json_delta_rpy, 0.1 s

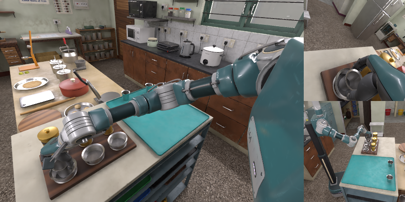R 604 98 76, 3 2 -100, 97 26 4, 47, tips 14 13 124, 24 74 126, 6 75 125, -10 43 56, -22 42 51. Base. Camera 207 234 559, 33 -76 -56, -90 -43 5

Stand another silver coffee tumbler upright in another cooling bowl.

{"arm": {"position": {"x": 0.2, "y": -0.1, "z": 1.1}, "grip": 0.67, "thumb": {"thumb_x": 0.5, "thumb_y": -4.7, "thumb_z": 0.0}, "index": {"index_x": 0.0, "index_y": 6.5, "index_z": 0.0}, "middle": {"middle_x": 0.0, "middle_y": 6.4, "middle_z": 0.0}, "ring": {"ring_x": 0.1, "ring_y": -1.2, "ring_z": 2.1}, "little": {"little_x": 0.4, "little_y": -1.5, "little_z": 2.1}}}
